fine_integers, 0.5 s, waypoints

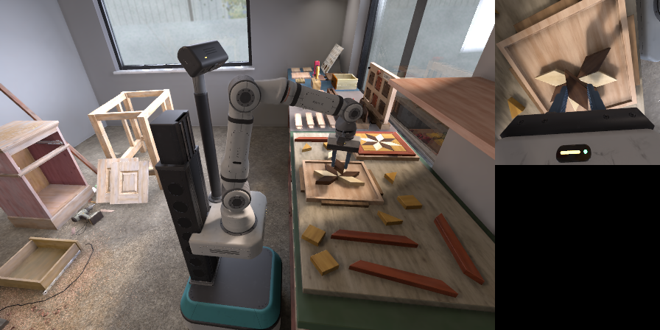R 467 105 104, 1 0 -100, -96 26 -1, 37. Base. Camera 247 -729 630, -15 83 -54, 99 14 -5
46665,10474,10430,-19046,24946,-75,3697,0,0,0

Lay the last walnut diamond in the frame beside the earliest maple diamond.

48766,4534,8896,-22328,22116,-179,45,-1,3,0
